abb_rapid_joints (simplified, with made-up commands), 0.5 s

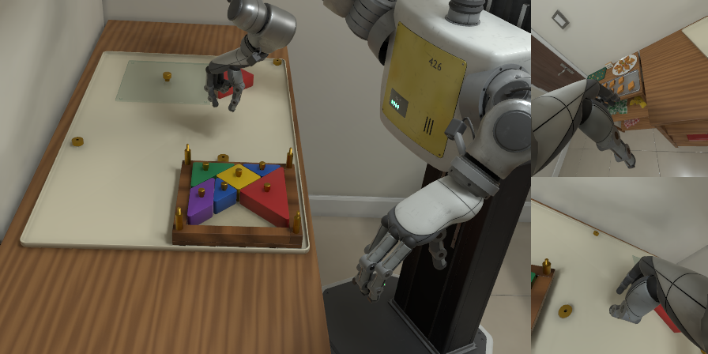R joints 103 78 -99 139 -109 94 -49, 431 -297 114, 0 1 -100, 63 -77 -1, 14, tips 15 30 134, 16 72 136, 7 48 80, -11 43 71. L joints 50 121 -44 141 84 -49 53, 472 423 234, 0 0 -100, -100 0 0, 104, tips 9 10 133, 25 -112 135, 6 -113 135, -11 -113 131. Torso joints 626. Base. Camera 943 894 810, -39 -72 -57, -90 43 6
T_ROB_R: MoveAbsJ [102.9,78.3,-98.8,138.5,-108.9,93.5,-48.9], v10, fine, tool0;
T_ROB_R: g_MoveTo 13.8;
T_ROB_R: Set_thumb [15.1,29.8,134.4];
T_ROB_R: Set_index [16.2,71.9,135.6];
T_ROB_R: Set_middle [6.8,47.6,79.6];
T_ROB_R: Set_ring [-10.7,43.1,71.4];
T_ROB_L: MoveAbsJ [49.7,121.0,-43.9,140.9,84.4,-49.5,52.8], v10, fine, tool0;
T_ROB_L: g_MoveTo 103.7;
T_ROB_L: Set_thumb [8.8,9.9,133.1];
T_ROB_L: Set_index [24.9,-112.4,134.9];
T_ROB_L: Set_middle [6.5,-112.6,135.3];
T_ROB_L: Set_ring [-11.3,-113.3,131.3];
Set_torso [626.5];
Set_base [0.0,0.0,0.0];

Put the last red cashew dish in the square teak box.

T_ROB_R: MoveAbsJ [100.9,87.1,-100.8,137.6,-104.9,99.5,-39.5], v150, fine, tool0;
T_ROB_R: g_MoveTo 14.1;
T_ROB_R: Set_thumb [14.8,29.5,134.4];
T_ROB_R: Set_index [16.0,72.1,135.6];
T_ROB_R: Set_middle [6.7,47.6,79.7];
T_ROB_R: Set_ring [-10.7,43.0,71.5];
T_ROB_L: MoveAbsJ [49.7,121.0,-43.9,140.9,84.3,-49.5,52.8], v10, fine, tool0;
Set_base [-0.1,-0.1,0.0];
